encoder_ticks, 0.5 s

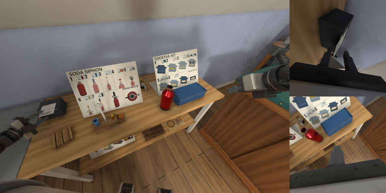R joints 27 54 -4 127 -122 98 25, 446 -307 308, 57 9 -82, 15 -99 -1, 0. L joints 159 137 -148 58 -43 46 -2, 363 640 86, 96 -1 -27, 27 16 95, 36. Torso joints 454. Base. Camera 120 9 569, 69 8 -72, 11 -99 0
2351,2663,2006,3491,663,3166,2337,0,3860,3602,369,2708,1559,2568,2024,36,454,0,0,2048

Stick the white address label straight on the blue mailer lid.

2351,2663,2006,3491,663,3166,2337,0,3876,3603,366,2697,1547,2571,2027,0,454,0,0,2048
